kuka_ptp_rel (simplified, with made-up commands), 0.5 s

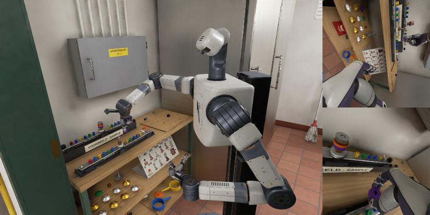R joints 91 52 -108 103 -119 100 -43, 525 -359 101, 0 -1 -100, 11 -99 1, 26, tips 15 25 124, 24 65 125, 6 67 125, -10 42 56, -22 41 51. L joints -36 7 -14 122 77 -64 45, 215 -46 53, -29 -92 26, -64 38 66, 96, tips 15 12 123, 21 -106 124, 4 -106 125, -13 -107 122, -28 -104 102. Torso joints 693. Base. Camera 330 808 662, -4 -94 -34, -100 6 -4

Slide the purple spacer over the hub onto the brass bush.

R: PTP_REL {A1 4.95, A2 -12.72, A3 -2.19, A4 -4.58, A5 8.44, A6 2.50, A7 5.55}
R: GRIP(11.0)
L: PTP_REL {A1 -0.11, A2 -0.01, A3 -0.08, A4 0.72, A5 -0.41, A6 -0.08, A7 0.68}
SET_torso({t1 -3.7})
